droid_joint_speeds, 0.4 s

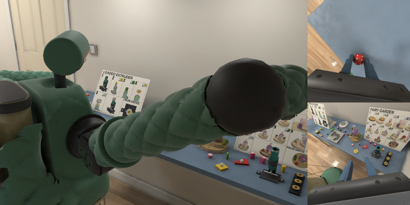R joints 8 124 -12 115 -17 46 115, 629 -473 390, 40 60 -70, 84 -55 0, 35. L joints 87 110 -99 95 90 -78 45, 385 930 32, 0 0 -100, 87 -49 0, 33. Torso joints 577. Base. Camera -304 -910 795, 61 71 -36, 77 -64 2

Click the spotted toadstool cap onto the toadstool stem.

[-0.01, 0.00, 0.00, 0.00, 0.00, 0.00, 0.00, 0.68, 0.07, -0.04, 0.06, 0.36, -0.08, -0.12, 0.31, 0.76, 0.002, 0.000, 0.000, 0.000]
